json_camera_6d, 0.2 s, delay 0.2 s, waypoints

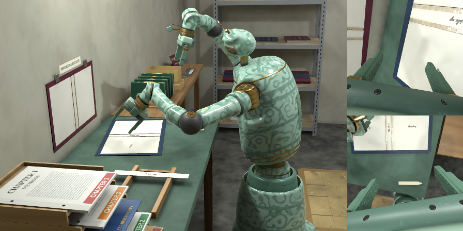R 26 -264 2116, -27 93 24, -19 -29 94, 110. L -231 41 2004, -65 71 27, 76 63 18, 84. Base. Camera 749, -3 -95 -31
{"right": {"position": [0.026, -0.264, 2.116], "rotation": [-0.944, -0.209, -0.256, -0.188, -0.295, 0.937], "gripper": 0.110}, "left": {"position": [-0.231, 0.041, 2.004], "rotation": [0.043, -0.317, 0.947, 0.757, 0.629, 0.176], "gripper": 0.084}, "base": [0.000, 0.000, 0.000]}

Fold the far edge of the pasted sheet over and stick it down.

{"right": {"position": [0.026, -0.264, 2.116], "rotation": [-0.945, -0.212, -0.249, -0.180, -0.297, 0.938], "gripper": 0.110}, "left": {"position": [-0.192, 0.028, 1.966], "rotation": [0.034, -0.308, 0.951, 0.762, 0.623, 0.175], "gripper": 0.103}, "base": [0.000, 0.000, 0.000]}
